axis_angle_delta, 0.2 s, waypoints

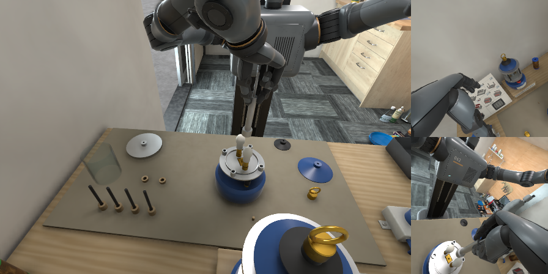R 551 -107 332, 1 0 -100, -66 75 -1, 7, tips 17 34 123, 24 58 124, 6 57 124, -14 43 56. L 610 120 500, -1 0 -100, -100 0 1, 96, tips 17 13 122, 29 -106 123, 6 -107 125, -18 -107 121. Base. Camera 952 -176 562, -75 -7 -66, -8 100 -2

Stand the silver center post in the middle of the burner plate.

right position: -0.5 -0.1 -1.4; rotation: 0.01 0.09 1.00 2.5; gripper: 0.0; thumb: 0.1 1.5 -0.5; index: -0.1 -0.7 -0.3; middle: 0.0 -0.7 -0.4; ring: 0.0 -0.1 0.0
left position: 0.0 0.0 0.0
base: 0.0 0.0 0.0
